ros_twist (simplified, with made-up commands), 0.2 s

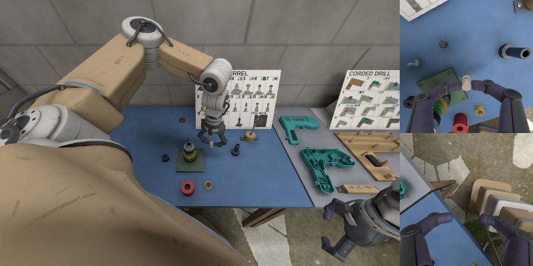R 342 -158 100, 0 0 -100, -99 -12 0, 46, tips 0 -32 130, 0 31 131. L 373 258 74, 1 0 -100, 36 -93 1, 12, tips 0 15 129, 0 -14 130. Base. Head 43 48. Camera 79 54 542, 49 46 -74, 68 -74 0

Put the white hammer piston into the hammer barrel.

right_twist: {linear: {x: -0.001, y: 0.002, z: 0.001}, angular: {x: 0.00, y: 0.00, z: 0.00}}
right_gripper: {position: 0.046}
right_thumb: {thumb_x: 0.000, thumb_y: 0.000, thumb_z: 0.000}
right_index: {index_x: 0.000, index_y: 0.000, index_z: 0.000}
left_twist: {linear: {x: -0.135, y: 0.123, z: 0.185}, angular: {x: -0.01, y: 0.02, z: 1.14}}
left_gripper: {position: 0.000}
left_thumb: {thumb_x: 0.000, thumb_y: 0.000, thumb_z: 0.000}
left_index: {index_x: 0.000, index_y: 0.000, index_z: 0.000}
cmd_vel: {linear: {x: 0.000, y: 0.000}, angular: {z: 0.00}}
head: {pan: 0.00, tilt: 0.00}
